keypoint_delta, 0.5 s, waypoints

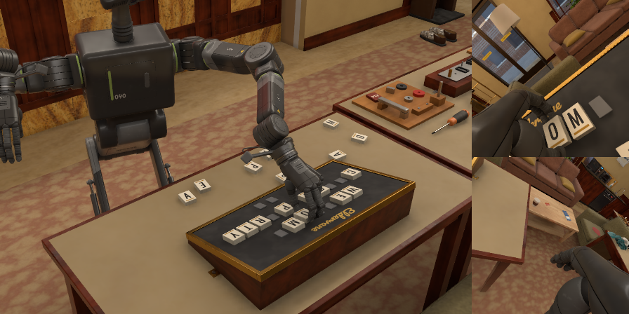R -570 780 1231, 0 100 1, 22 1 -97, 96, tips 15 -12 123, 21 106 124, 4 106 125, -13 107 122, -28 104 102. L 175 888 1087, 18 97 -18, -60 25 76, 40, tips 15 -17 124, 24 -72 125, 6 -72 126, -10 -42 56, -22 -42 51. Base. Camera 996, 0 55 83, 100 0 0

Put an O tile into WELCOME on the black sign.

R500500500499500500499500500 L502511498509496488491503511t502476494i499511497m500512497r500500501l500500500 B500500500
